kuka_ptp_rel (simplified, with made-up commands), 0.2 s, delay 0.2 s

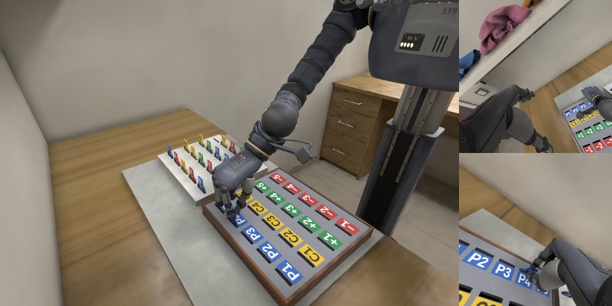R joints 41 7 -39 74 -1 -72 47, 681 -91 934, 11 -1 -99, 98 -18 11, 1, tips 15 33 124, 16 52 126, 6 45 65, -10 42 58, -21 41 52. L joints 102 25 -66 90 67 -102 58, 580 82 1328, 0 0 -100, -100 0 0, 96, tips 15 12 123, 21 -106 124, 4 -106 125, -13 -107 122, -28 -104 102. Torso joints 799. Base. Camera 917 211 1325, -52 -67 -53, -78 63 -3

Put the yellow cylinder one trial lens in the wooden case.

R: PTP_REL {A1 -1.14, A2 2.85, A3 1.47, A4 6.22, A5 1.70, A6 -3.58, A7 -1.56}
R: GRIP(9.1)
R: SET_thumb({thumb_x -0.1, thumb_y 2.7, thumb_z 0.1})
R: SET_index({index_x 0.5, index_y -3.1, index_z -0.3})
R: SET_middle({middle_x 0.0, middle_y 0.1, middle_z -0.8})
R: SET_ring({ring_x 0.0, ring_y 1.0, ring_z -0.7})
R: SET_little({little_x -1.1, little_y 1.0, little_z 2.3})
L: PTP_REL {A1 0.06, A2 -0.15, A3 -0.03, A4 -0.05, A5 -0.02, A6 -0.06, A7 0.08}
